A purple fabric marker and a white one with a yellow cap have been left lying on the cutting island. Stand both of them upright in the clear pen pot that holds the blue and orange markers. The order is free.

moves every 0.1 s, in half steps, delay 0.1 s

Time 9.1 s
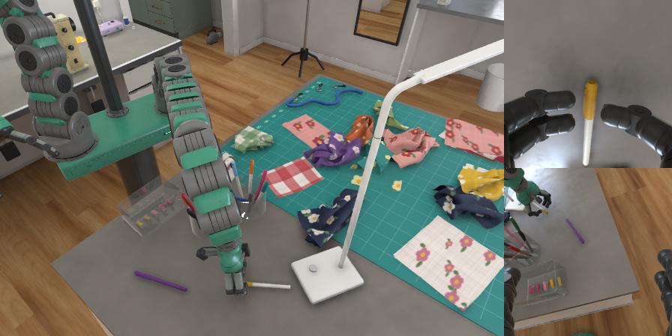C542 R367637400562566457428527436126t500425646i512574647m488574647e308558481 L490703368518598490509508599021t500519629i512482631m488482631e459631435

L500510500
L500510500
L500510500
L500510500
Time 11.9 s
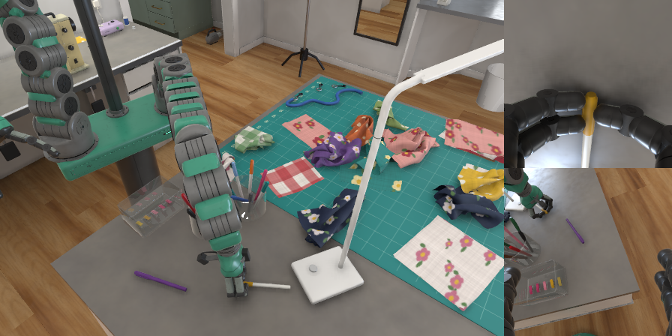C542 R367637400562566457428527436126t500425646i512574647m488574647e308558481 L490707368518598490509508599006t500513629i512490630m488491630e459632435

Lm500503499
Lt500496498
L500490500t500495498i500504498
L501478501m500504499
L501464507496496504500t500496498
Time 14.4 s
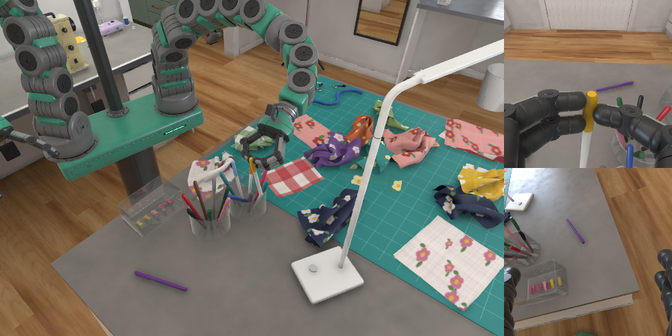C542 R367637400562566457428527436126t500425646i512574647m488574647e308558481 L498640412446540426420502560005t500513629i512491630m488491631e504591514

L509486544496500528500
L505510526
L502516511500502506500
L501510504
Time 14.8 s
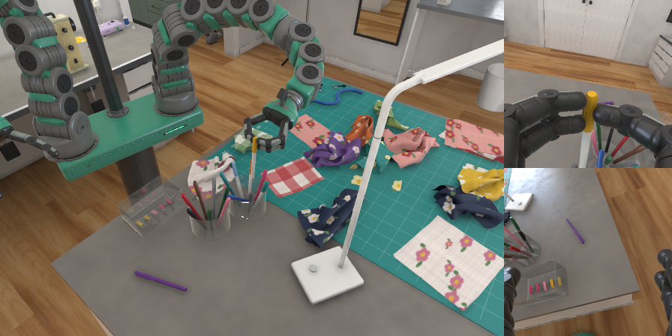C542 R367637400562566457428527436126t500425646i512574647m488574647e308558481 L499635421441526424420489559005t500513629i512491630m488491631e508595524

hold
L501500501500502500500
L500500500
hold
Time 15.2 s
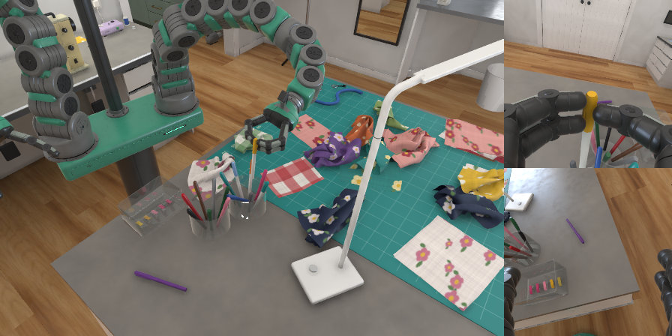C542 R367637400562566457428527436126t500425646i512574647m488574647e308558481 L499636422439525425421488560005t500513629i512491630m488491631e509596523

L501508499
L504518499500502500500
L506534497503508500500
L507548496507516499500
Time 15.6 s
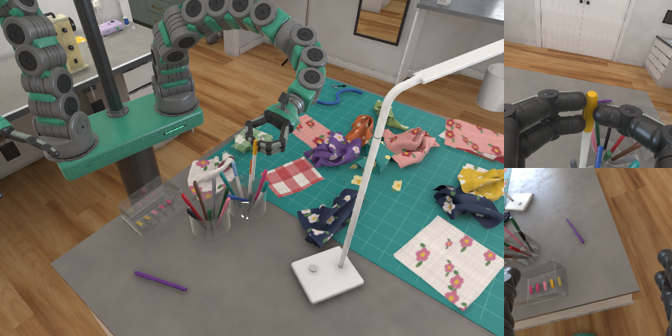C542 R367637400562566457428527436126t500425646i512574647m488574647e308558481 L500638421439525425421488560005t500513629i512491630m488491631e510598523

L507560496509520497500
L504570496507522499500
L501572499506516500500
L497578500
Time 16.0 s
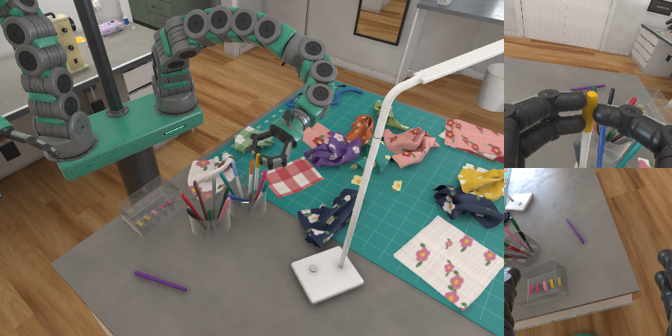C542 R367637400562566457428527436126t500425646i512574647m488574647e308558481 L501650421430529435430485569005t500513629i512491630m488491631e513606511

L497570503
L497566503
L498558504
L498550504
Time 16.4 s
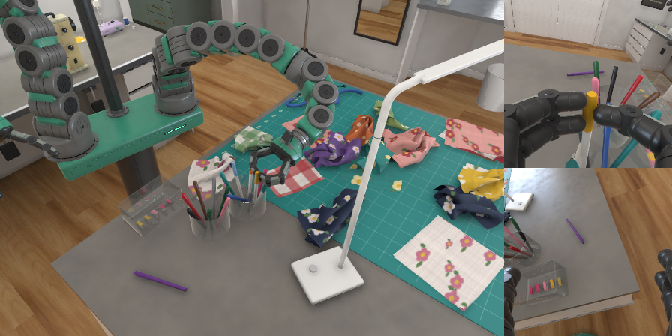C542 R367637400562566457428527436126t500425646i512574647m488574647e308558481 L500665421428529438432484572005t500513629i512491630m488491631e514615507

L497538503
L497530503
L499522501
L499514501
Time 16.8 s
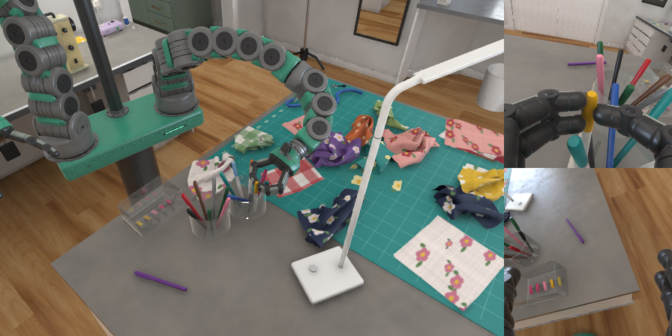C542 R367637400562566457428527436126t500425646i512574647m488574647e308558481 L500674422428530438432484571005t500513629i512491630m488491631e515620506

L499508501
hold
hold
Li500501500m500502499
Lt500499499m500501499
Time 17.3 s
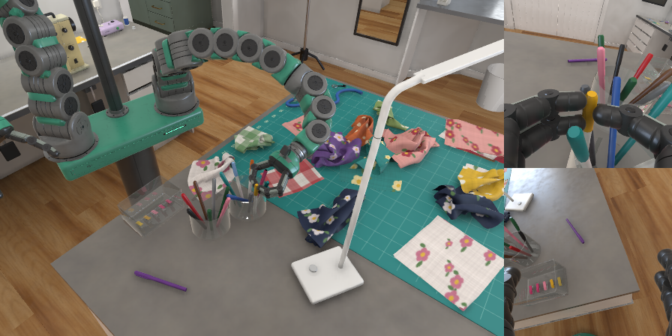C542 R367637400562566457428527436126t500425646i512574647m488574647e308558481 L500676422428530438432484571005t500513629i512491630m488491631e515622506

L501502499t500501500i500500499m500499500
Li500499500
Lt500502500i500498500m500498500
Lt500503500i500497500m500497500
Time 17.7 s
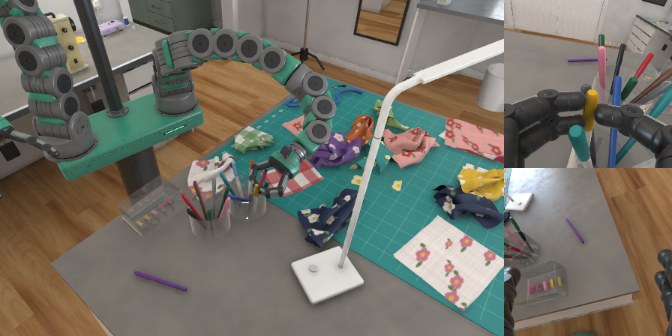C542 R367637400562566457428527436126t500425646i512574647m488574647e308558481 L500677422428530438432484571006t500514629i512490630m488490631e515622505

Lt500505500i500494500m500494500
Lt500505500i500493500m500492500
hold
hold
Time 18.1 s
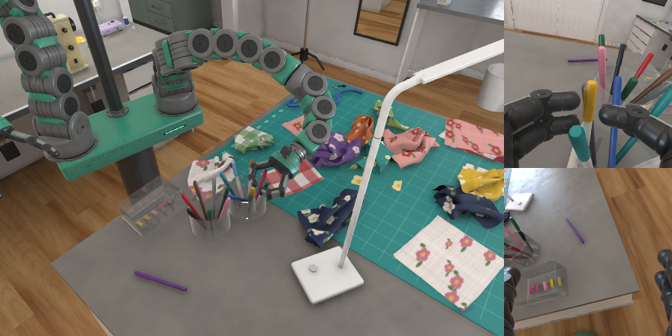C542 R367637400562566457428527436126t500425646i512574647m488574647e308558481 L500677422428530438432484571017t500519629i512484630m488484630e515622505

hold
Li500499500
hold
L500492497
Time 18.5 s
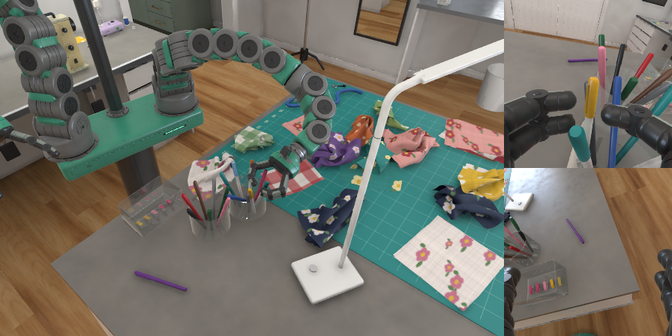C542 R367637400562566457428527436126t500425646i512574647m488574647e308558481 L500677422428530438432484571021t500520629i512482630m488482631e515622505

L500478497
L499460493499500490500
L495442489498502474500
L485438484498506460500
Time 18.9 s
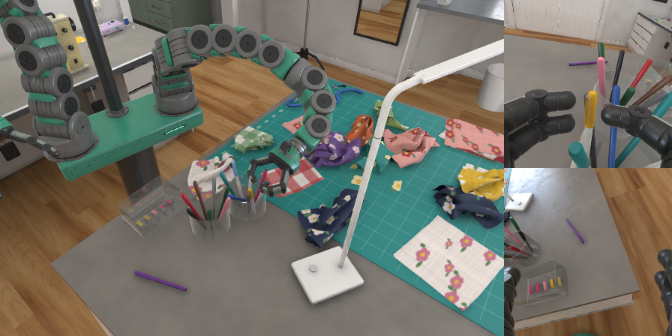C542 R367637400562566457428527436126t500425646i512574647m488574647e308558481 L500671421429533438431488572021t500520629i512482630m488482631e515618506

L475448479497510450500
L465456475497512445500
L461464473500514442500
L453470470502516443500
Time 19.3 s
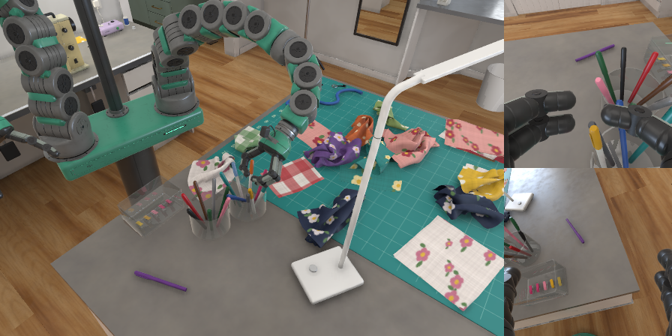C542 R367637400562566457428527436126t500425646i512574647m488574647e308558481 L494661416441556442437514577021t500520629i512482630m488482631e506598506

L446480466504518446500
L440484463506520448500
L433492461509524448500
L428500458510524449500
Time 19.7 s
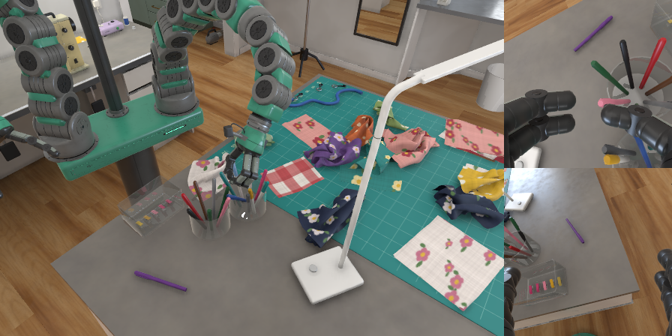C542 R367637400562566457428527436126t500425646i512574647m488574647e308558481 L483657409460578452458532585021t500520629i512482630m488482631e489580498

L424504454511524451500
L417510452513526455500
L412518448514528457500
L411528446515526458500
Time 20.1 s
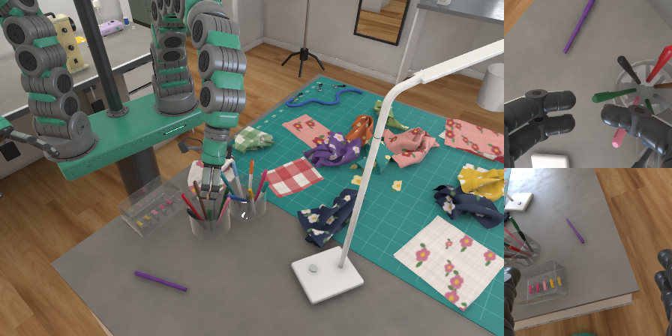C542 R367637400562566457427527436126t500425646i512574647m488574647e308558481 L467659400482592465487533593021t500520629i512482630m488482631e464572482

L405538446517526462500
L405546446518524467500
L407552445517524468500
L408566446518522472500
